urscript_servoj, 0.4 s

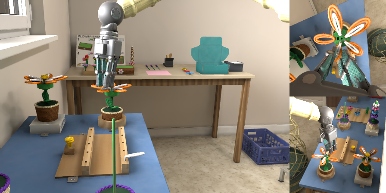R joints 127 47 40 104 114 57 150, 751 -292 175, 7 14 -99, -93 36 -2, 17. Torso joints 627. Camera 516 585 377, 10 -96 -27, -99 -11 2
servoj([2.2176, 0.8281, 0.6930, 1.8193, 1.9932, 0.9922, 2.6219])
rq_move(216)
set_torso([0.627])

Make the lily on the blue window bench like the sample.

servoj([2.2031, 0.7972, 0.7707, 1.8908, 2.0109, 1.0411, 2.3246])
rq_move(187)
